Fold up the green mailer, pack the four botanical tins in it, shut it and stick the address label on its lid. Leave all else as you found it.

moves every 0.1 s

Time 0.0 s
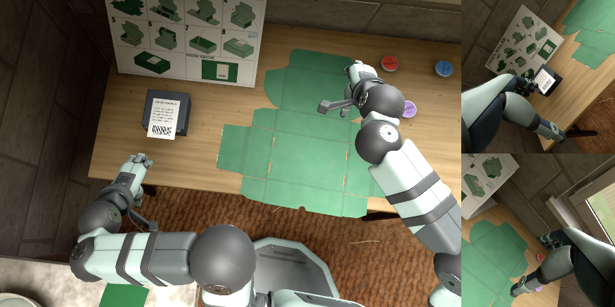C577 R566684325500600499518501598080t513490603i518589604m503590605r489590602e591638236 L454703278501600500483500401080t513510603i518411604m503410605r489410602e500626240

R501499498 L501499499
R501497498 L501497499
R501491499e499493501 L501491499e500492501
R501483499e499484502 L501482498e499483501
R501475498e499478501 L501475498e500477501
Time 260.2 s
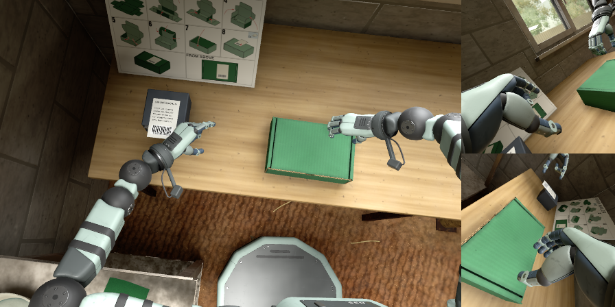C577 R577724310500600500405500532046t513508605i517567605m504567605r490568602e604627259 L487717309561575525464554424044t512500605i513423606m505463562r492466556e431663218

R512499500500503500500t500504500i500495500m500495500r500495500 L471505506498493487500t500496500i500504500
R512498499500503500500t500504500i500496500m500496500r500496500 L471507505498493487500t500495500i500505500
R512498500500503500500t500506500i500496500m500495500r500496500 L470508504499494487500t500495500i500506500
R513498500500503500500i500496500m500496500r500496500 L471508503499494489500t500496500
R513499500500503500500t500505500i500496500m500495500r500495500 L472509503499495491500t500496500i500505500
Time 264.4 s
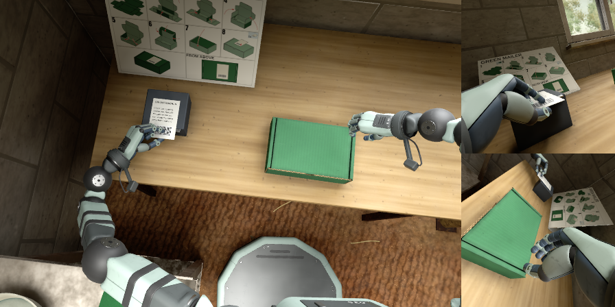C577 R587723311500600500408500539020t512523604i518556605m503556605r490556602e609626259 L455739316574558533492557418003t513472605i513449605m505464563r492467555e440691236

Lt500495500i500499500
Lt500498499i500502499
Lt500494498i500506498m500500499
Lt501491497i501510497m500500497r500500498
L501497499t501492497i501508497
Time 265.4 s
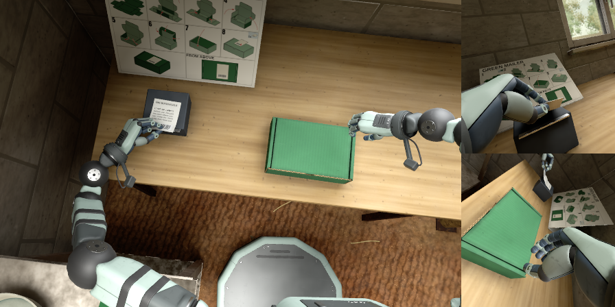C577 R587723311500600500408501539020t512523604i518556605m503556605r490556602e609626259 L456730318574558534492558419000t513466603i514457603m505463557r492466551e436680234

L511470506504500499500t499501501i500500501m500500498r500499498
L512471507504500500500
L511473506504500500500i500501500r500499500
L507482503503500500500t500497499m500500501
hold
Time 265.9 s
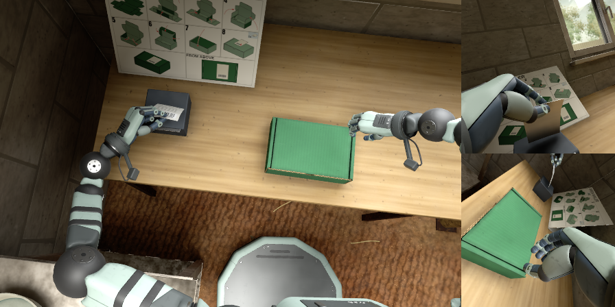C577 R587723311500600500408500539020t512523604i518556605m503556605r490556602e609626259 L461716321575554538492564424000t513467604i514456604m506463555r492465550e435673232

L501498499
Li500502500
L506498499t500498500i500502499
L524497498501501500500
L544496496
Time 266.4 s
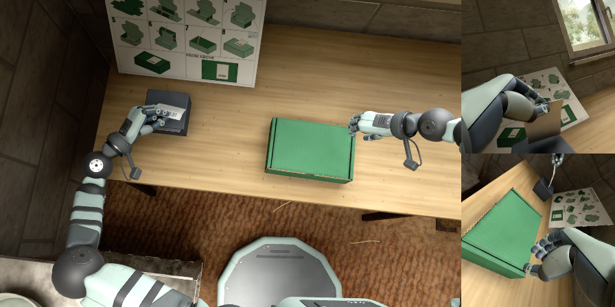C577 R587723311501600500408501539020t512523604i518556605m503556605r490556602e609626259 L464716322575554538492565424000t513466604i514456604m506463556r492465550e435671231

L556495496502501500500e501489501
L557495496502501500500e502493506
L556496496502501500500i500503499
L556496495
L557496495502501500500
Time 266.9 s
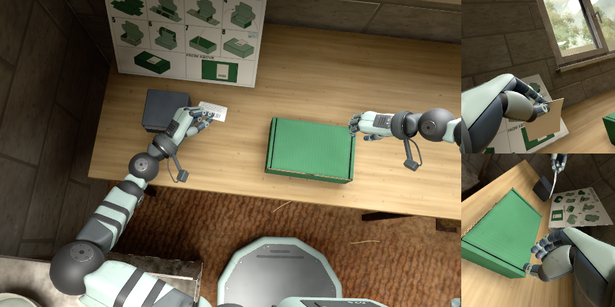C577 R587723311500600500408500539020t512523604i518556605m503556605r490556602e609626259 L490714320576553538491567426000t513466604i514456604m506463556r492465550e436666234

L557496493
L557497491502501500500
L556497489502501500500
L555499486502502499500
L555499484
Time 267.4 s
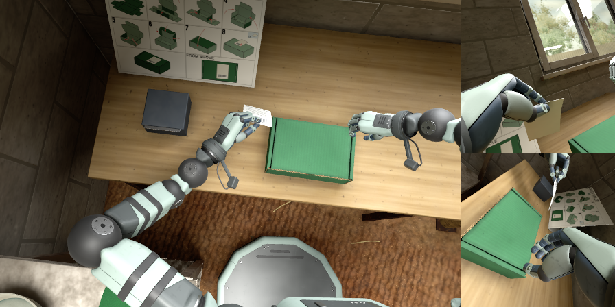C577 R587723311500600500408500539020t512523604i518556605m503556605r490556602e609626259 L522713316577551538490569428000t512466604i514456604m506463556r492465550e444666247

L554500483501501500500
L554500482502501500500
L554500481e527517527
L554501481
L553504481501500500500
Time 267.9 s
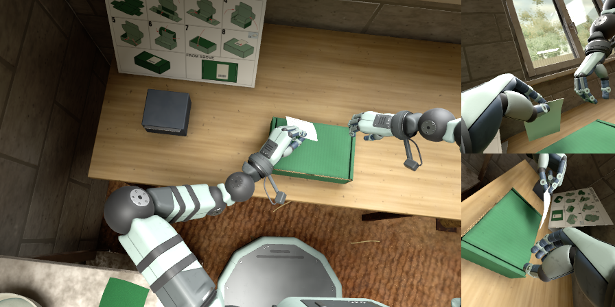C577 R587723311500600500408500539020t512523604i518556605m503556605r490556602e609626259 L550713307577550538489570430000t512466604i514456604m506463556r492465550e457672261

L549510481
L532525481
L513538482
L501538485
R499499499 L498530488
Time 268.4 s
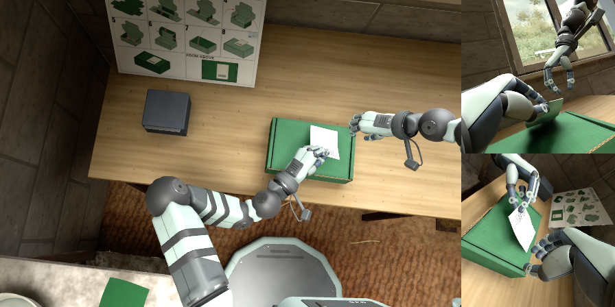C577 R588723311500600500408500539020t512523604i518556605m503556605r490556602e609626259 L564725299577550538489570430000t512466604i514456604m506463556r492465550e471689266

L499524491e501523493
L500519494e497522490
L499512497
hold
L500500499
